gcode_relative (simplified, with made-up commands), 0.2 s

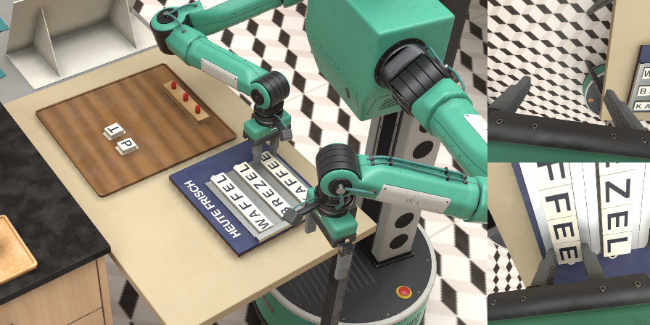R 347 61 41, 0 0 -100, 98 21 0, 37. L 453 531 252, -1 0 -100, 0 -100 0, 110. Base. Camera 1032 1350 1421, -32 -65 -69, -91 40 4

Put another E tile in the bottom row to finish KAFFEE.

T1 G91 G1 X0.0 Y1.2 Z0.8 A-0.2 B0.1 C-0.5 S48.9
